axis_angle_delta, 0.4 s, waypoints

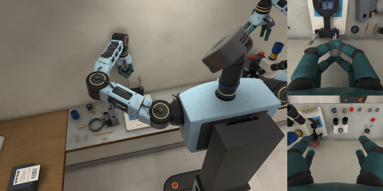R 381 -303 1291, 0 0 -100, 0 100 0, 101, tips 18 -59 131, 19 59 131, -19 59 131, -19 -59 131. L 513 326 1102, -1 0 -100, 0 100 0, 0, tips 20 2 130, 19 -4 130, -19 -3 129, -19 3 130. Base. Camera -395 339 1875, 68 -7 -73, -19 -98 -8

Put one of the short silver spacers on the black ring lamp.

right position: 0.0 0.0 0.0; rotation: -0.95 0.30 -0.02 0.1; thumb: 0.0 -0.1 0.0; index: 0.0 0.0 0.0; middle: 0.0 0.0 0.0; ring: 0.0 0.0 0.1
left position: -0.2 0.0 -1.1; rotation: 0.07 1.00 0.00 1.2; thumb: -0.1 -0.5 -0.2; index: 0.0 0.9 -0.4; middle: 0.0 0.6 -0.3; ring: 0.0 -0.7 -0.3
base: 0.0 0.0 0.0
